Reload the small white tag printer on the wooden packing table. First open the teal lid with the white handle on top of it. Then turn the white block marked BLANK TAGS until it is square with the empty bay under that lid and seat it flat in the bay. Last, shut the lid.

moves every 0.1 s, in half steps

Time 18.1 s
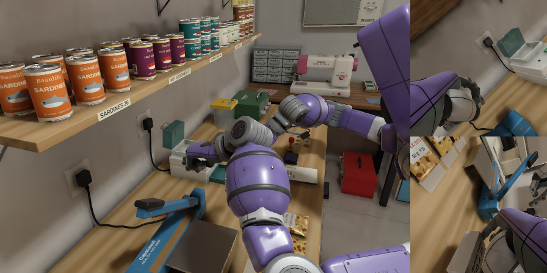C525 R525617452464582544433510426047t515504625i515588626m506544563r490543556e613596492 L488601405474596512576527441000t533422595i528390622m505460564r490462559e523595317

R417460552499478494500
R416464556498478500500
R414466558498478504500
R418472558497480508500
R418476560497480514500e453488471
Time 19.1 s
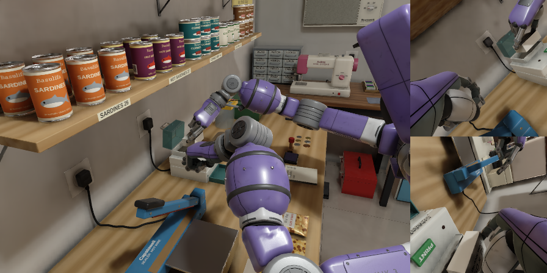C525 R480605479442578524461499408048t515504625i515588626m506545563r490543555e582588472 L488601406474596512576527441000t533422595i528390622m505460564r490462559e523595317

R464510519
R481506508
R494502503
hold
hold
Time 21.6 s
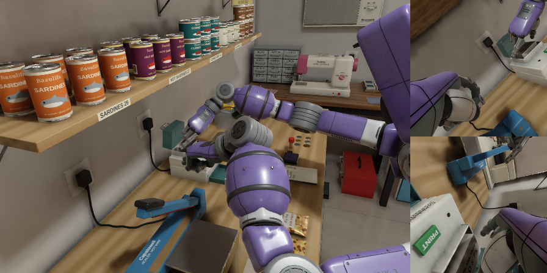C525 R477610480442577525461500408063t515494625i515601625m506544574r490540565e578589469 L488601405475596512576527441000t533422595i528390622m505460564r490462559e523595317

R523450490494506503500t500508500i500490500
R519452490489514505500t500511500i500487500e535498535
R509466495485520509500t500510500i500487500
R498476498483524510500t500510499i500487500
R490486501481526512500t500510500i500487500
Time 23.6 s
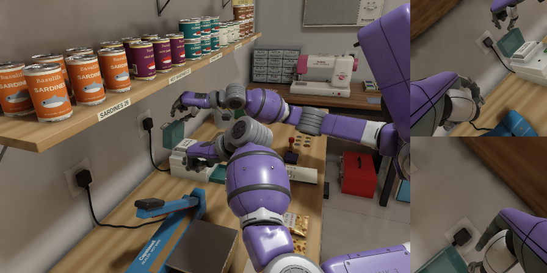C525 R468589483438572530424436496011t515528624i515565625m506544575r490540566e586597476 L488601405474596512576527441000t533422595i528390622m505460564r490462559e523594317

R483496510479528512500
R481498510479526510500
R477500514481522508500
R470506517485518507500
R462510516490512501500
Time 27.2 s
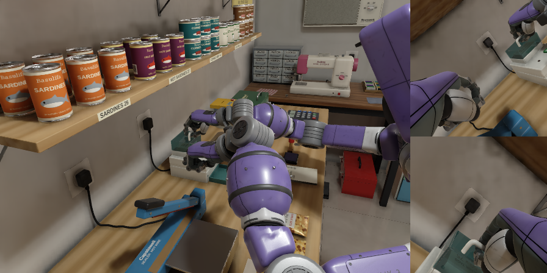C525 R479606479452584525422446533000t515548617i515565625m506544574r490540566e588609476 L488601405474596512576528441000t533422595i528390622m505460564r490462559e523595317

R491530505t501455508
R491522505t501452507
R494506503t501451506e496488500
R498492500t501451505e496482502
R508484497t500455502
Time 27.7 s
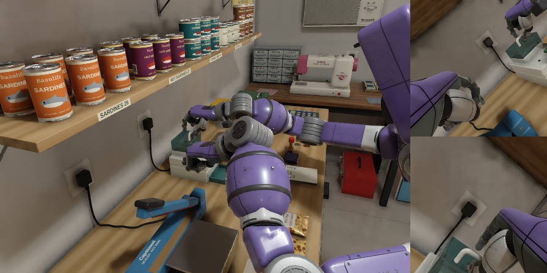C525 R478601480453585524422447533015t518525625i515566625m506544575r490540566e587606476 L488601405474596512576527441000t533422595i528390622m505460564r490462559e523595317

R521480490
R538474484t499478499
R552454477t498502499i500517500
R565448472i500523500
R571446471t499500500i500524500
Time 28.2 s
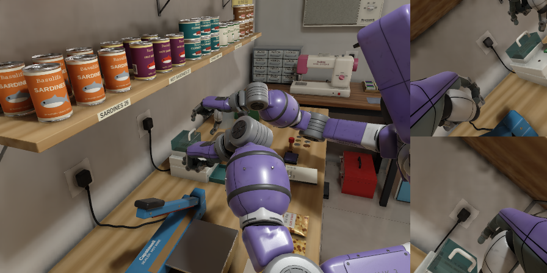C525 R490593475454585524421448533047t516501624i515581626m506544575r490540566e591603480 L488601405474596512576527441000t533422595i528390622m505460564r490462559e523595317

R576444467t499492500i500519499e526476523
R571450469e524472520
R555462475i500506500
R538474484
R517488492
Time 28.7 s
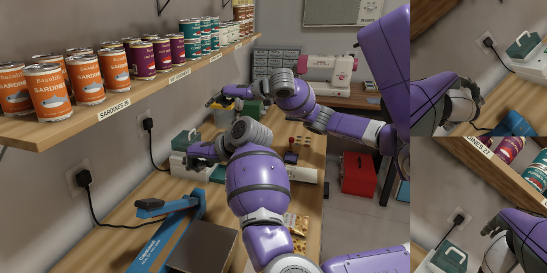C525 R506582468454585524421448533065t515493624i515601625m506544575r490540566e597598484 L488601405475596512576527441000t533422595i528390622m505460564r490462559e523595317

R504496498
hold
hold
hold
hold
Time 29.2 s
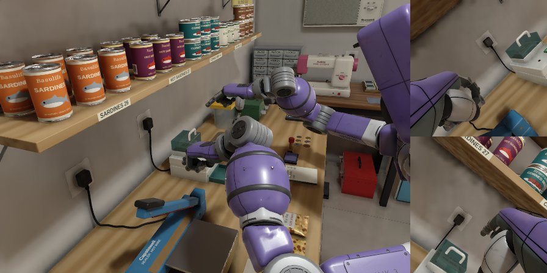C525 R507581468455586524421449533065t515493624i515601625m506544575r490540566e597598484 L488601405474596512576527441000t533422595i528390622m505460564r490462559e523595317

R500500500
hold
hold
hold
hold
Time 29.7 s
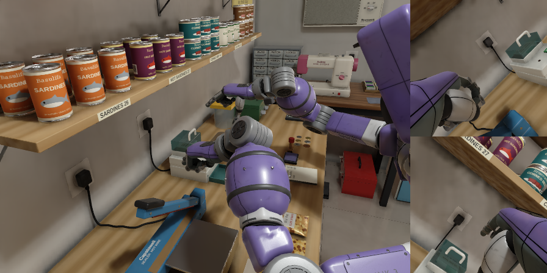C525 R507581468455586524421449533065t515493624i515601625m506544575r490540566e597598484 L488601405474596512576527441000t533422595i528390622m505460564r490462559e523595317

done
